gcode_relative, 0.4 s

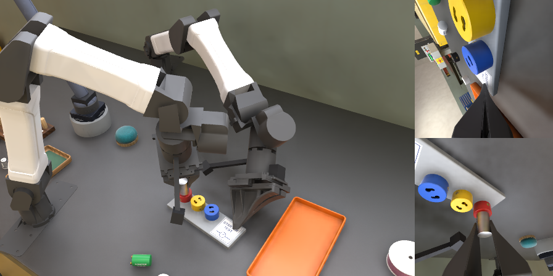R 348 -166 54, -23 41 -88, -86 -52 -2, 20. L 475 -201 20, 15 -85 -50, 43 51 -74, 0. Camera 652 -676 684, -32 69 -65, 93 37 -7

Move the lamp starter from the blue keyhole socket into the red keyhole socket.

T1 G91 G1 X-0.3 Y-0.1 Z0.0 A-0.1 B0.1 C-3.6 S16.1
